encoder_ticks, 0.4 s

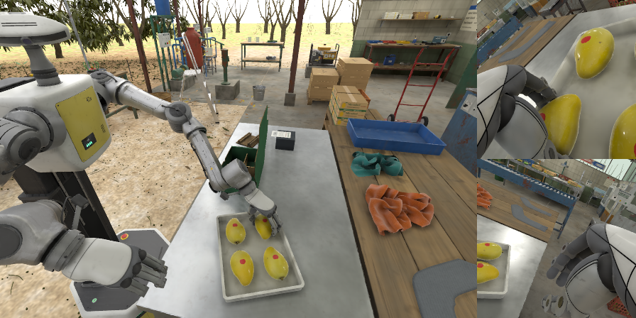R joints -21 66 28 136 49 -63 52, 482 -522 242, 32 15 -93, 91 -33 26, 20, tips 16 32 134, 25 69 135, 7 68 135, -11 43 71. L joints 83 -3 -104 43 61 -27 58, 760 -238 30, 10 -7 -99, -81 57 -12, 67, tips 12 -9 134, 26 -94 135, 7 -90 135, -11 -45 62. Torso joints 720. Base. Camera 651 -770 679, 3 84 -55, 100 -4 -1
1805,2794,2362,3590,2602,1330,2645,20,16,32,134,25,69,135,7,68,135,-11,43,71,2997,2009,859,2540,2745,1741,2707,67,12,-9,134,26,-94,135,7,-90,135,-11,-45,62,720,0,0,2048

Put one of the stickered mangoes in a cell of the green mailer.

1805,2793,2363,3591,2602,1330,2645,20,16,32,134,25,70,135,7,68,135,-11,43,71,3000,2017,861,2554,2734,1737,2718,52,12,-22,133,25,-87,135,7,-83,134,-11,-47,60,720,0,0,2048
